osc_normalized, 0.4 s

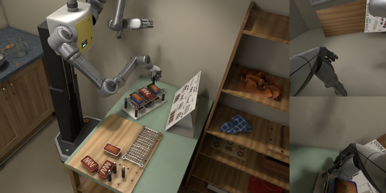R 585 140 155, 0 0 -100, 73 68 0, 14, tips 16 35 134, 25 65 135, 6 65 136, -11 59 132. L 456 232 515, 31 88 -37, -92 18 -36, 104, tips 9 10 133, 25 -112 135, 6 -113 135, -11 -113 131. Camera 836 -1297 1245, -16 74 -66, 96 27 7

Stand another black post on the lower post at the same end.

[0.000, 0.000, 0.000, 0.000, 0.000, 0.000, 0.40, -0.009, -0.052, 0.007, 0.002, 0.063, 0.002, 0.000, 0.062, 0.003, 0.000, 0.081, 0.000, 0.000, 0.000, 0.000, 0.000, 0.000, 0.000, -1.00, 0.000, 0.000, 0.000, 0.000, 0.000, 0.000, 0.000, 0.000, 0.000, 0.000, 0.000, 0.000]
